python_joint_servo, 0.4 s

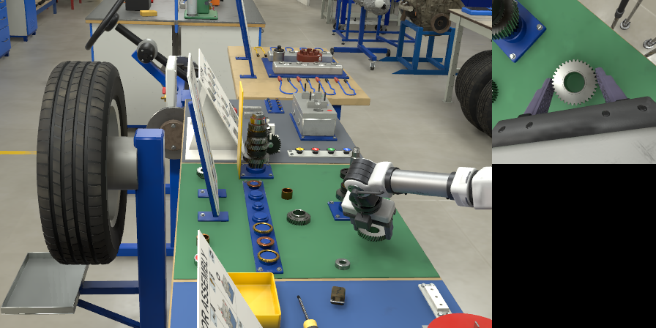R joints -69 91 103 113 59 74 89, 602 -2 44, -32 -47 -82, -83 56 0, 69. Torso joints 684. Base. Camera 1024 1284 748, -8 -92 -38, -100 7 4
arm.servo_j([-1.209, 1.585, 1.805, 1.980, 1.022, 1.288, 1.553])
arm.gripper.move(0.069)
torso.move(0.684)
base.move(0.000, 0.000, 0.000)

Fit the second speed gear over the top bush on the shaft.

arm.servo_j([-1.177, 1.686, 1.640, 2.020, 0.880, 1.341, 1.433])
arm.gripper.move(0.059)
